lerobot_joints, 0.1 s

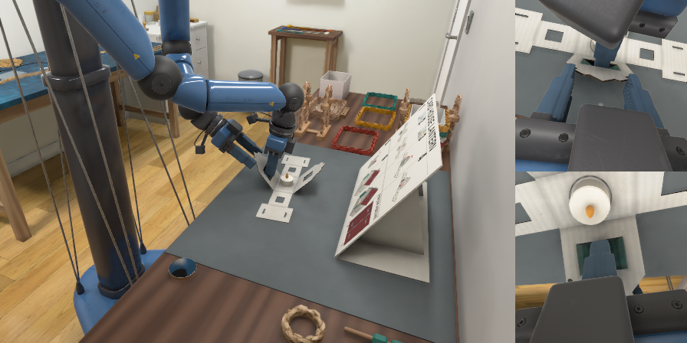R joints -41 27 57 6 -93 32, 426 111 38, -18 -2 -98, 14 -99 0, 0. L joints -49 -26 107 -53 -59 78, 377 105 72, 80 12 -59, 15 -99 0, 59. Torso joints 773. Base. Camera 755 -755 568, -34 80 -50, 92 40 2
{"right_j1.pos": -40.6, "right_j2.pos": 27.0, "right_j3.pos": 57.0, "right_j4.pos": 5.9, "right_j5.pos": -92.9, "right_j6.pos": 32.3, "right_grip.pos": 0, "left_j1.pos": -49.3, "left_j2.pos": -25.9, "left_j3.pos": 106.6, "left_j4.pos": -53.1, "left_j5.pos": -59.0, "left_j6.pos": 78.1, "left_grip.pos": 63, "t1.pos": 772.7, "forward.pos": 0.0, "left.pos": 0.0, "turn_left.pos": 0.0}

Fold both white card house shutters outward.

{"right_j1.pos": -40.6, "right_j2.pos": 27.0, "right_j3.pos": 56.6, "right_j4.pos": 6.0, "right_j5.pos": -92.6, "right_j6.pos": 32.3, "right_grip.pos": 40, "left_j1.pos": -49.3, "left_j2.pos": -25.8, "left_j3.pos": 106.6, "left_j4.pos": -53.2, "left_j5.pos": -59.0, "left_j6.pos": 78.0, "left_grip.pos": 60, "t1.pos": 772.7, "forward.pos": 0.0, "left.pos": 0.1, "turn_left.pos": 0.0}
